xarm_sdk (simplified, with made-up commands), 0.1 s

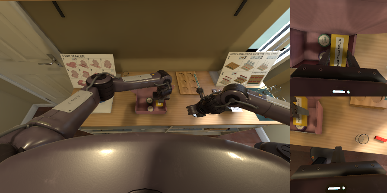R 345 -284 185, 24 5 -97, 21 -98 0, 0. L 466 -106 112, 24 0 -97, 0 -100 0, 49. Base. Head 0 60. Camera 122 -3 762, 49 0 -87, 0 -100 0
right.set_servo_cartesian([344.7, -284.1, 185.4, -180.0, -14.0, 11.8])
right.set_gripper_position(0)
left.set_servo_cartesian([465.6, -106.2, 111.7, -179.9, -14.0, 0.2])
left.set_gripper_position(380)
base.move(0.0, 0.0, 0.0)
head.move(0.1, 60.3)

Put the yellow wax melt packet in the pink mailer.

right.set_servo_cartesian([344.6, -284.5, 185.3, -180.0, -14.0, 11.8])
left.set_servo_cartesian([464.8, -106.4, 101.8, -179.9, -14.0, 0.2])
left.set_gripper_position(307)
base.move(0.0, -0.2, 0.0)
head.move(0.2, 60.2)
